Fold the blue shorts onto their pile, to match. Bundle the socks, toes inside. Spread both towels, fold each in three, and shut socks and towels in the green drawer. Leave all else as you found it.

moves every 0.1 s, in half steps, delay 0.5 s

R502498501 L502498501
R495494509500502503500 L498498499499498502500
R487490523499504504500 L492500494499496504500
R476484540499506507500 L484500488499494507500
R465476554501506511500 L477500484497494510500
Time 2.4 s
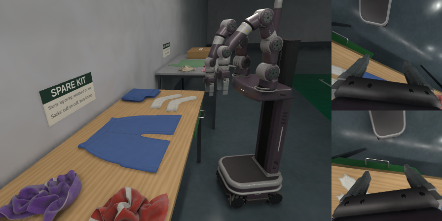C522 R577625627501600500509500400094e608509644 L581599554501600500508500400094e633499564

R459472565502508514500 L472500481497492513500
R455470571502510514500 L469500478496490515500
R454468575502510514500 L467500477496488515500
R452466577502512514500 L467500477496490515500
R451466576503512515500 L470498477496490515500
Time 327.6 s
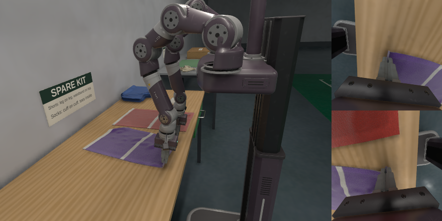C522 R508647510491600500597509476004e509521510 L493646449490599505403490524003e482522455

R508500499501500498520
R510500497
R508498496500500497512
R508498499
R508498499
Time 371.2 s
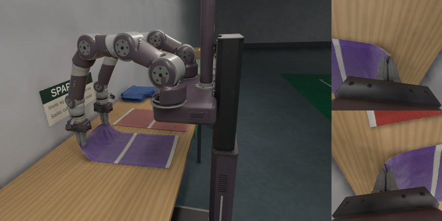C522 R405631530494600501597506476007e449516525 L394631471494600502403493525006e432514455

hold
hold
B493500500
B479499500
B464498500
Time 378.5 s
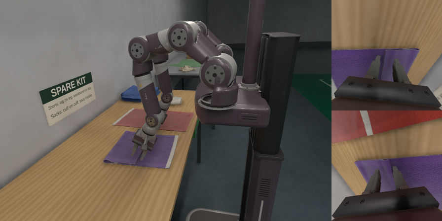C522 R471641517456590503587544476036e496521515 L461641455459590518412456520036e479520447

R539482492498500483500 L536482493494500485500
R549478490497500478500 L546478493492502481503
R557478486497498475500 L556478490490502477500
R561482487498498473500 L560482488491500475500
R561488487498500476500 L558488487490500477500
R555492488499500479503 L554494489490500480500
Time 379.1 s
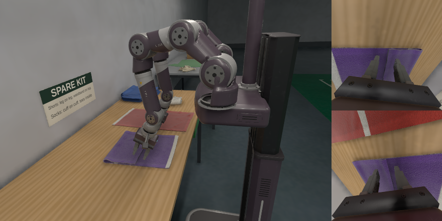C522 R476639516462593502590537476043e497517515 L466639454467593515409464521042e480516448

R546496490499500482500 L546498490494500485500
R535498492500500487500 L533498493496500489500
R519498495499500494500 L518498496
L507498498
hold
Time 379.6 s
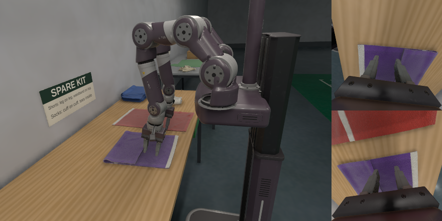C522 R491635513484599500596516476046e500509512 L480635451486599507404485524045e484509450

hold
hold
hold
R508502499 L507502501498500499500
R514508498501500498500 L513508500
R520514498 L518512496498500499500
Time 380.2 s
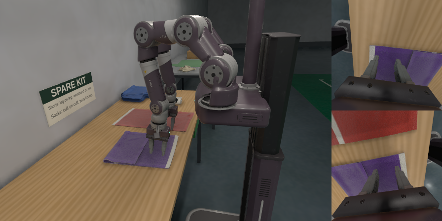C522 R496635512489599500597510476046e500509511 L485635451491599505403490524045e485508451

R522516494500500497500 L524516496498500499500
R527518495501500496500 L525518497497500498500
R529520495 L525520497497500498500
R527522495502502497500 L525524497
R522526494 L522526497498500499500
R518526496500500497500 L517526498498500499500
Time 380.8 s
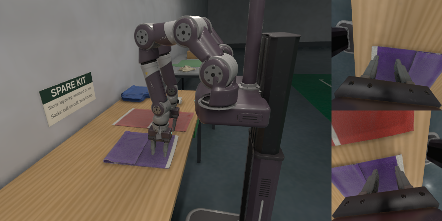C522 R499638511491600500597509476046e499512511 L488638450492600504403491524045e485511453

R514526498 L512526497500500497500
R508522499498500499500 L510522497500500497500
R508516499 L507514498
L504506498
hold
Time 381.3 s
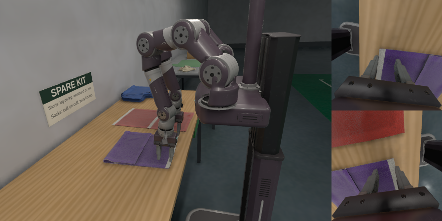C522 R506644510494600502597506476046e497519509 L494644450494600501403494524045e485519457

hold
hold
R501500498
R501502498 L502500501
R500502500 L502502501
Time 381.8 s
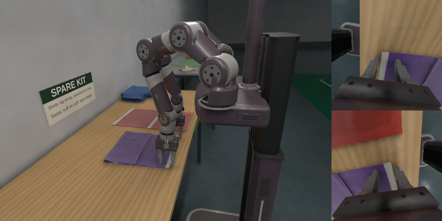C522 R507648510495600501597505476046e497523509 L495648449495600501403495524045e485523457

R502502501 L500502500
R503504500 L501502498
L501502498
R501502498 L500502500
R500504500 L500502500
R500502500500500500492 L500502500500500500493
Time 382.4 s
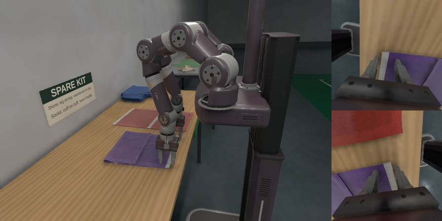C522 R507649510495600501597505476046e497524509 L495649449495600501403495524045e485523457

R497500500 L497500500
R493500502500500500485 L494498501500500500487
R492500501 L493498502
R492500501500500500493 L493498502500500500493
R493502502 L493498502
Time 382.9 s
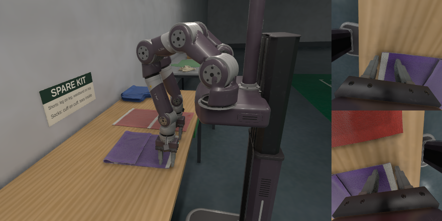C522 R507650510495600501597505476045e496525509 L495649449495600501403495524044e484524457

R493502502500500500493 L493498502500500500492
R490500503 L494500501
R493502502500500500492 L496500502500500500485
R497502500500500500492
R500504500500500500495
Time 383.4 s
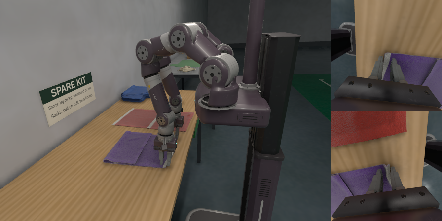C522 R505650510495600501597505476023e496524510 L493649450495600501403495524024e484524457

R500504500500500500495 L500502500
R502504501
hold
R500502500
L500502500
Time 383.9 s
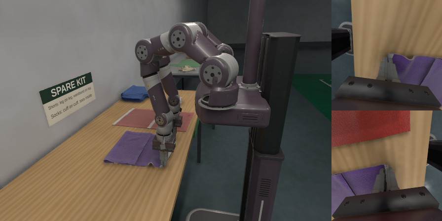C522 R503650511495600501597505476006e496524510 L492649450495600501403495524003e483523456

R500504500
hold
hold
R500502500 L500502500
hold
hold
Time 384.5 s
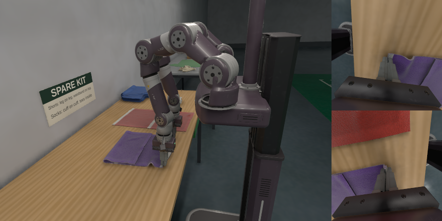C522 R503649511495600501597505475005e496524510 L491650450495600501403495524003e483524456

L500498500500500500510
L500492500
L499486502
L497482500498500499511
L493484502500500497500
L488486503500500497512
L483490505500500497500
L482494504498500496500
L486504505
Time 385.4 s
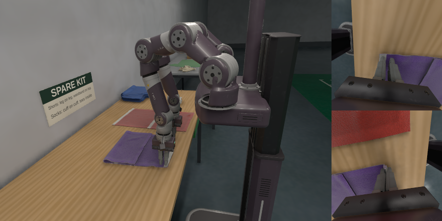C522 R503649511495600501597505475005e496524510 L491648450496600501403496524024e484521456

L492512504
L494512501
L497510500
hold
hold
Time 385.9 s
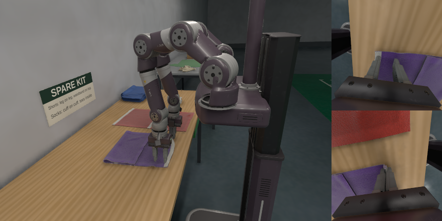C522 R503649511495600501597505475005e496524510 L487645451499600500403499524036e482519454

hold
L504498498
L507498498
L512498497
L515498497
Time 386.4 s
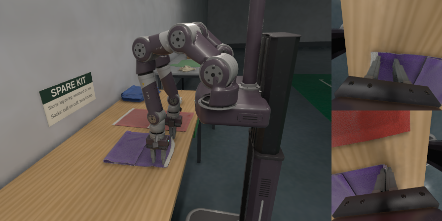C522 R503649511495600501597505475005e496524510 L486648452499600500403499524036e481521455

L515498497501500498500
L515500497
L514500495
L510498497
hold
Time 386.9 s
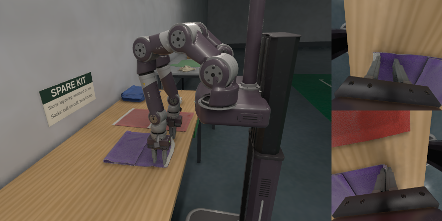C522 R503649511495600501597505475005e496524510 L488648451499600500403499524036e482521455

L503498500
hold
hold
hold
L500502500
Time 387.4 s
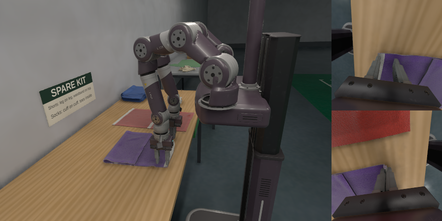C522 R503649511495600501597505475005e496524510 L490648450500600500403500524036e482521455

hold
L501502498
L503502500
L502504501
L502504501
hold
L501502498502500501494
L498502499
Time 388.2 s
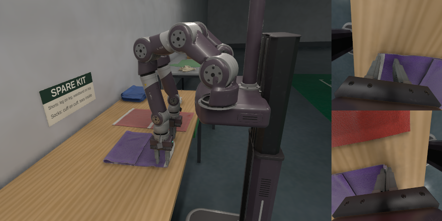C522 R503649511495600501597505475005e496524510 L490648450500600500403500524036e482522455

L494500501500500500489
L493498502
L493500502500500500493
L493500502
L493500502500500500492
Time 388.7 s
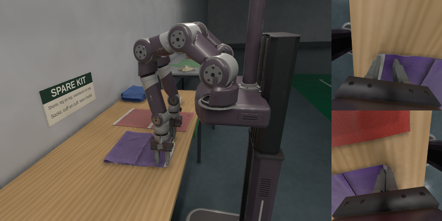C522 R503649511495600501597505475005e496524510 L490650450499600501403499524030e482523455

L497500500500500500492
L500502500500500500495
hold
L502502501
hold
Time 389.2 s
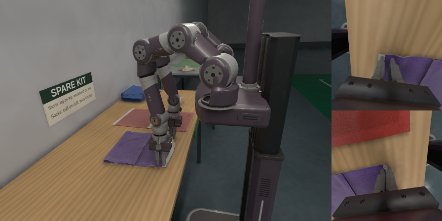C522 R503649511495600501597505475005e496524510 L488650451500600501403499524006e481523454

hold
L503502500
hold
hold
L503498500499500502510
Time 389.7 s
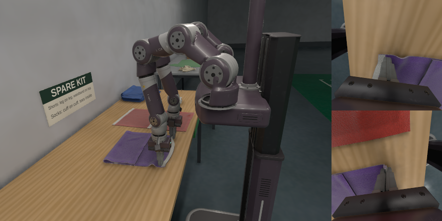C522 R503649511495600501597505475005e496524510 L488650451500600501403499524000e481523454

L504492498499500502516
L506486499
L508482499500500503523
L511484499
L515486497500500503515
L516494500
L516500500
L510506500
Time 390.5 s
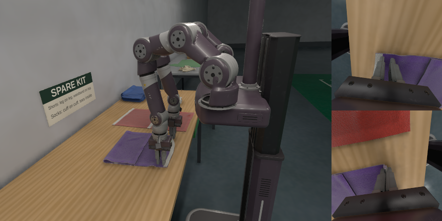C522 R503649511495600501597505475005e496524510 L489648451498600500403498524039e482521455

L506508499
hold
hold
hold
L500500500
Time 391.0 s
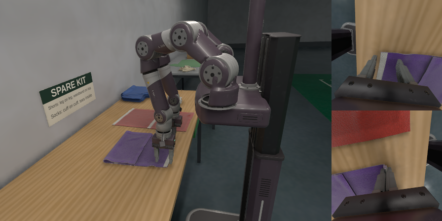C522 R503649511495600501597505475005e496524510 L492647450497600500403497524054e484521456

L500502500
L500504500
L503506500
L503506500
L500504500
L500502500
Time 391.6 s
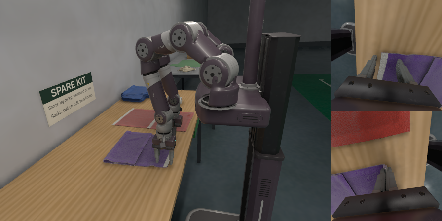C522 R503649511495600501597505475005e496524510 L492648450497600500403497524054e484522457

L500504500
L503504500
L503504500
L500502500500500500493
hold
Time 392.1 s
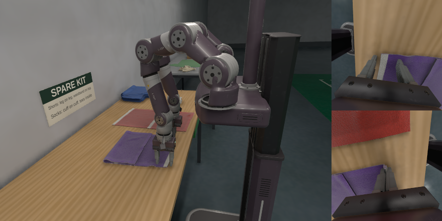C522 R503649511495600501597505475005e496524510 L492649450497600501403497524054e484523457

L497500500500500500494
hold
L497502500500500500494
L496504502
L496502502500500500494
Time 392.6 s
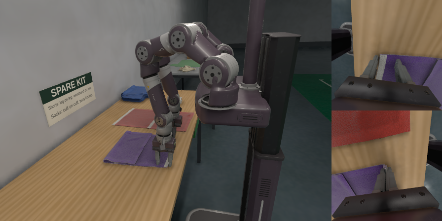C522 R503649511495600501597505475005e496524510 L492650450497600501403497524047e483524457

L494502501
L496504502500500500494
L496504502
L497504500500500500493
L494504501
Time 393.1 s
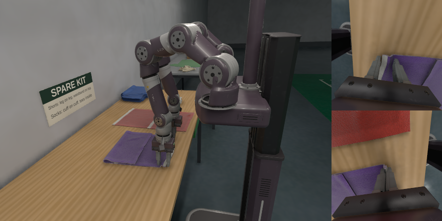C522 R503649511495600501597505475005e496524510 L491650451497600501403497524029e483524456

L497504500500500500491
L497504500500500500491
L500504500500500500494
L500504500500500500494
hold
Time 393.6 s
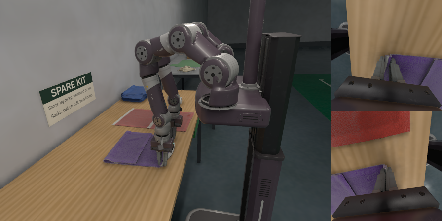C522 R503649511495600501597505475005e496524510 L490650451497600501403497524017e483524456

hold
R500494500 L501494498
R497484500498498499500 L498482499501500498500
R496472502 L497468500502498497500
R494462501500500497500 L494458501
R489456501498500496500 L489452501500500497500
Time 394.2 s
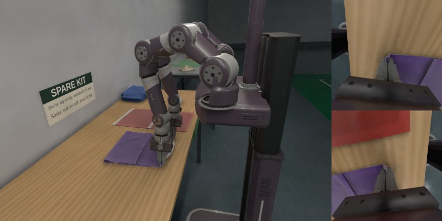C522 R503649511495600501597505475005e496524510 L489650451496600501403496524006e483524456

R482452504499500494500 L483450502498500496500
R476452504501500493500 L478452506497500495500
R471456505501500493500 L475458506496500492500
R472464506499500492500 L476466504496500492500
R473472505499500492500 L475472506495500493500
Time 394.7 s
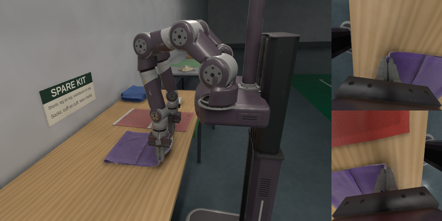C522 R501641511497600500597503476004e498515511 L487642451498600502403498524006e483515453

R476478504501500493500e508488503 L476478504495500493500
R479482504499500494500 L480482502497500495500
R488488503 L492488501
R494494501500500497500 L499494502501500498490
Le476496511
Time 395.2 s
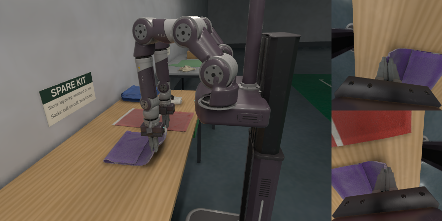C522 R494631513504600500597496476004e500505512 L480631453504600498403504524006e484504451

Le465498518
L501502498498500499500
hold
hold
hold
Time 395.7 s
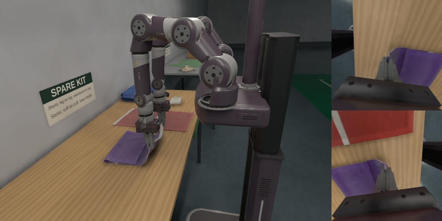C522 R491628513507600500597493476004e500503513 L477628454506600497403507524005e481502451

L503498500
hold
hold
hold
B504500500
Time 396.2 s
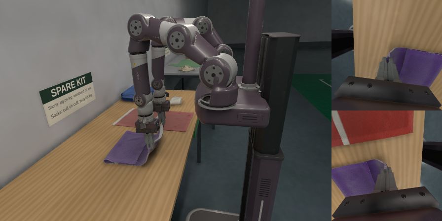C522 R491628513507600500597493476004e501503513 L478629453507600497403507524005e480502452

B514501500
B528502500
B541503501
B549503501
B550503501
